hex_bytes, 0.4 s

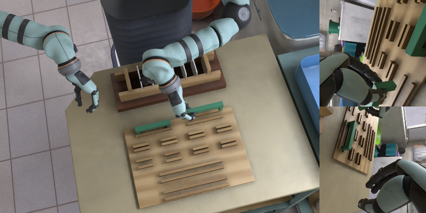R -272 1066 461, -24 85 -47, 89 -1 -46, 21, tips 13 22 105, 18 56 105, 3 56 105. L 32 1147 467, 49 87 9, -18 0 98, 9, tips 13 -27 105, 18 -49 106, 3 -48 106. Base. Camera 1232, -5 92 39, 100 5 0

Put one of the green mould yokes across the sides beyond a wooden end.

800800800800800800BD48008008008008008008008008008458CE53D99C7FAAB4FFF800800800800800800800800800800800800
